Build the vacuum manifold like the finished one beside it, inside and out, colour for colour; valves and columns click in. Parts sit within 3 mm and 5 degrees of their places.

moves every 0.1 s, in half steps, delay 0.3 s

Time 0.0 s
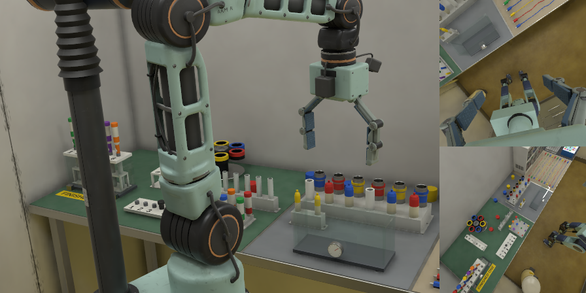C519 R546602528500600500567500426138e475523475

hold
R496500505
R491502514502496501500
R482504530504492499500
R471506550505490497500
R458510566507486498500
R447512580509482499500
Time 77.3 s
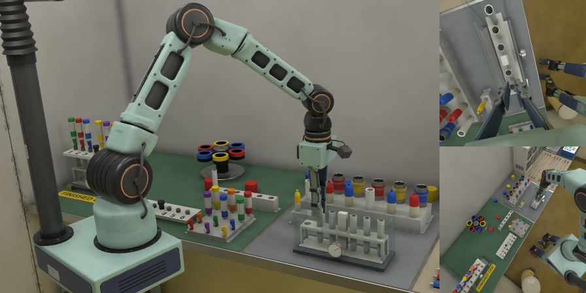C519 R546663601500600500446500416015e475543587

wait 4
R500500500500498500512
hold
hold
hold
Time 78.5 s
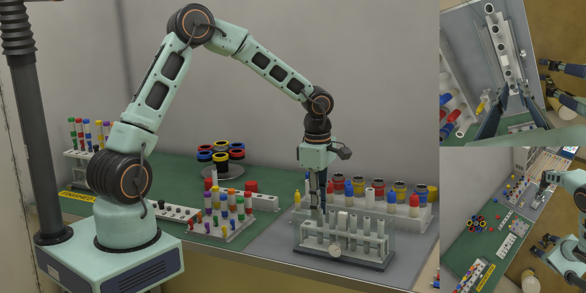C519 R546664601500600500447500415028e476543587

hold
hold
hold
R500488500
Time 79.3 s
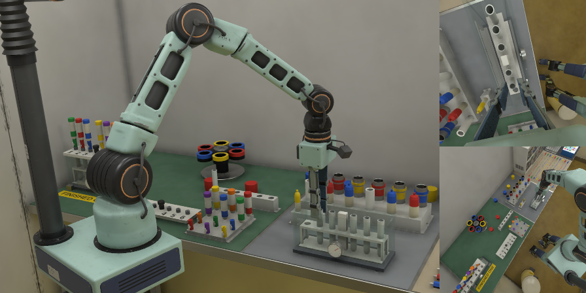C519 R546662601500600500447500415027e475543587

R477464531
R464482552
R451494568
R441500580
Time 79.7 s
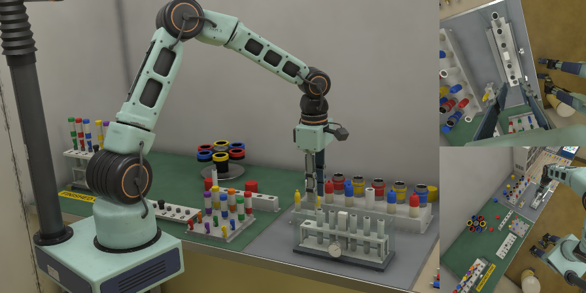C519 R544652603500600501447501415032e470539585

R436502587
R436502588
R436500588
R436500587
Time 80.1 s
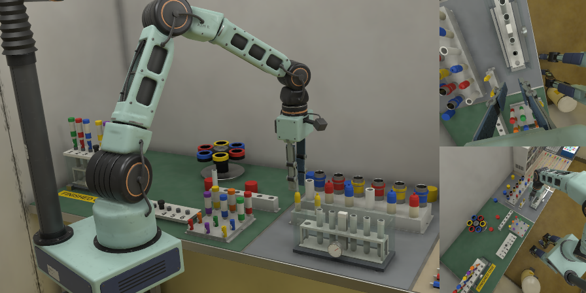C519 R533650619500600500447500415032e463537587

R436502588
R436502588
R436502588
R436500587500500500500
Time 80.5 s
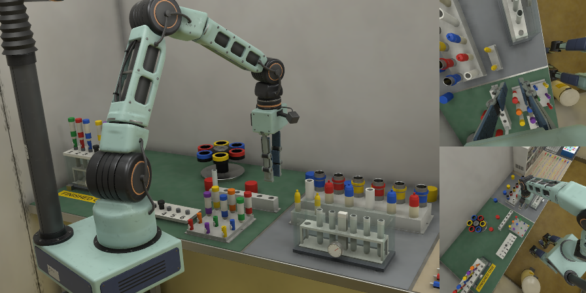C519 R518650638500600500447500415032e456537592

R436500587500498500500e471520539
R436502588
R436502588
R436502587
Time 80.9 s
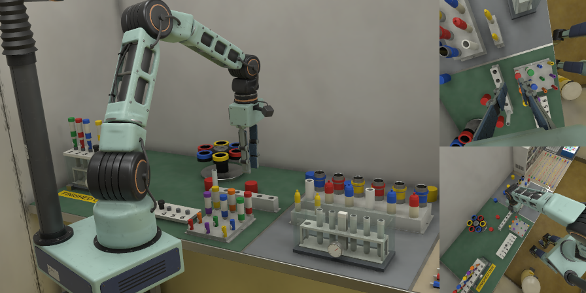C519 R503651657500600500447500415032e451540599

R436502587
R442502580
R450504570
R463516549
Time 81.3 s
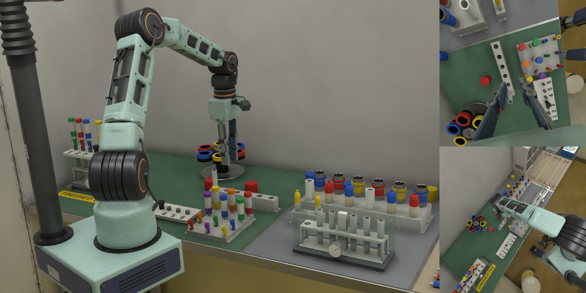C519 R489651676500600500448500415032e445545608

R475530532
R490538518
R498536508
R500522500
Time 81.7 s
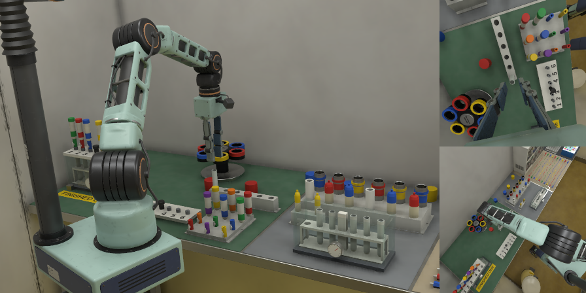C519 R478654690500600499448500415032e441552616

R501508498
hold
hold
R500504500
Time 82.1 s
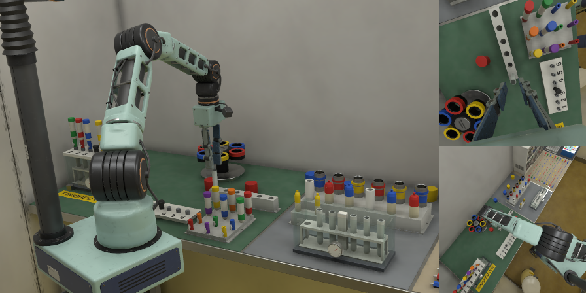C519 R477660691500600500447500415032e441556619

R500510500
R498522499
R498528499
R498528499500498500500
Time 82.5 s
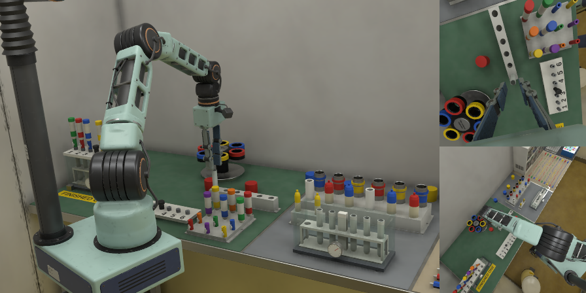C519 R477661691500600500447500415032e441556619

R498522499
R500514500
hold
hold
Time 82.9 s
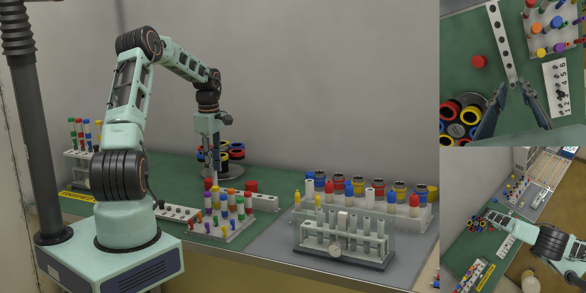C519 R477666691500600500448500414032e441557620

R501500498500500500481
hold
R500500500
hold
hold
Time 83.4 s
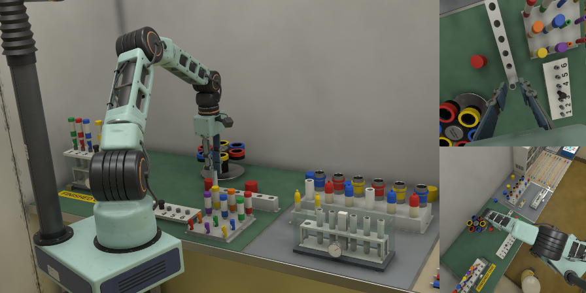C519 R477667691500600500448500414032e441558621

hold
R500500500500500500497
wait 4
R500490500
R500478500
R500458500
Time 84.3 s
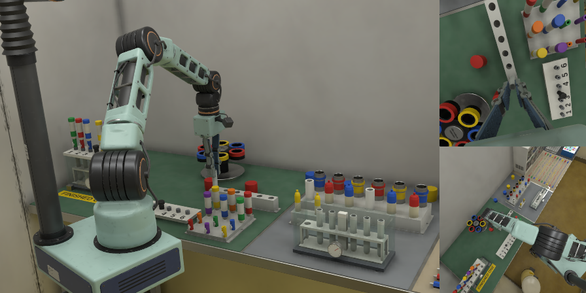C519 R477667691500600500448500414015e441558621

R500440500
R501420498
R504406495
R512408483
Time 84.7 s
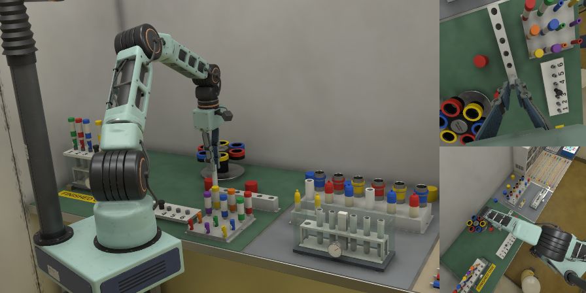C519 R477661691500600500448500414015e441556619

R521420469
R532440452
R544456436
R551476426
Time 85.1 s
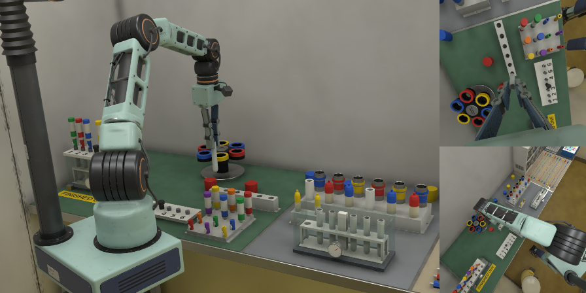C519 R479641688500600501448500414015e441549613

R558488420
R561494415498502499500
R560496412
R557496415
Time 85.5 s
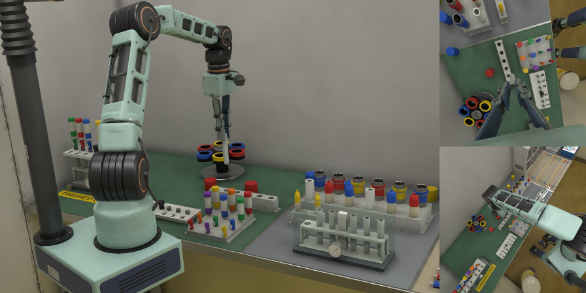C519 R489633674500600501448501414015e443541603

R559496416
R559496416
R559496414e513488473
R559494414500502500500e512490476
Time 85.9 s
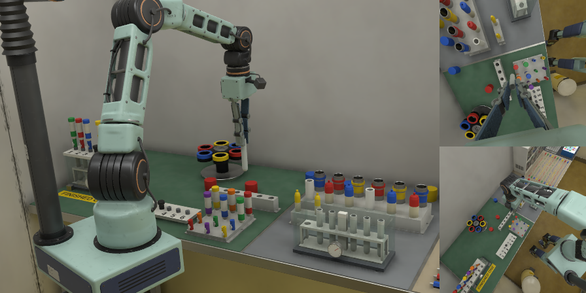C519 R503632655500600500448500415015e447535593

R559494416
R559496416
R559496416
R559496416
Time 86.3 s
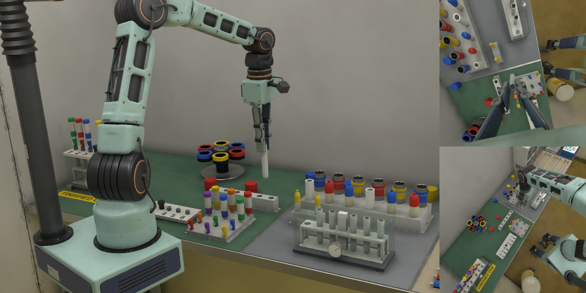C519 R516631636500600501447501415015e450532586

R558496418
R551498428
R543504440
R531518457
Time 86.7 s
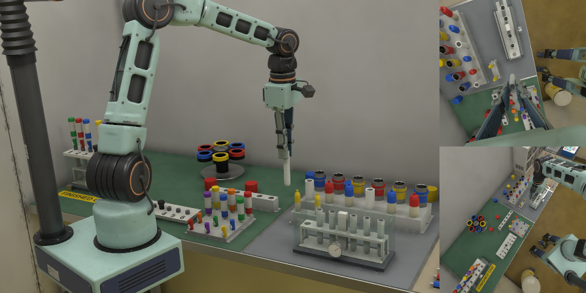C519 R530630618500600501447501415015e454531581

R519534475
R508552488
R503562497
R500554500
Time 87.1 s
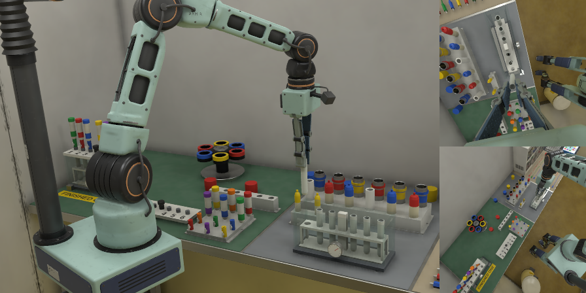C519 R538632606500600500447500415015e459532580

R500538500
R497520501500502500500
R499508502
R500502500500500500500
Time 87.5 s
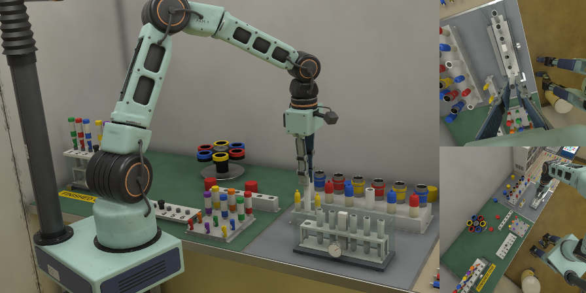C519 R539644605500600500447500415015e463535583

hold
hold
R500506500
R500514500500498500500
R500522500
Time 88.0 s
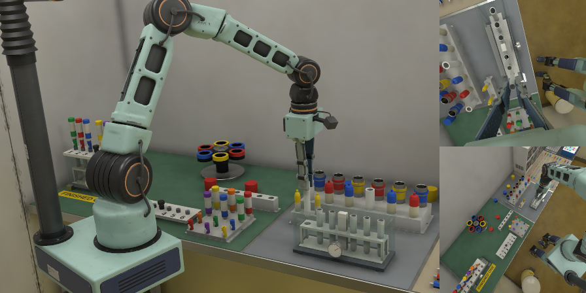C519 R539646605500600500446500416015e464535584

R500528500
R500534500
R500540500
R500546500
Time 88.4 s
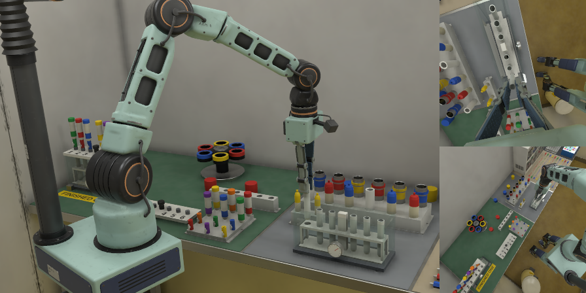C519 R539649605500600500447500415015e465536585

R500550500
R500540500
R501524498
R500510500
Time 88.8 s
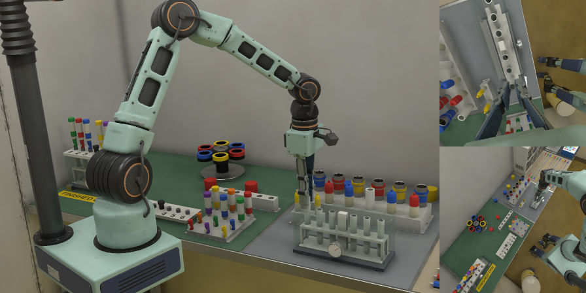C519 R539658605500600500447500415015e468539587

hold
hold
R500500500
hold
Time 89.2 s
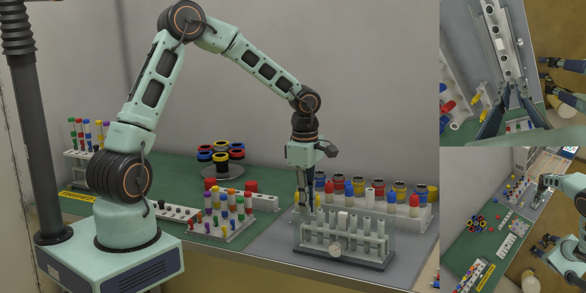C519 R539664605500600500447500415015e471541589

R500500500500500500512
hold
hold
hold
hold
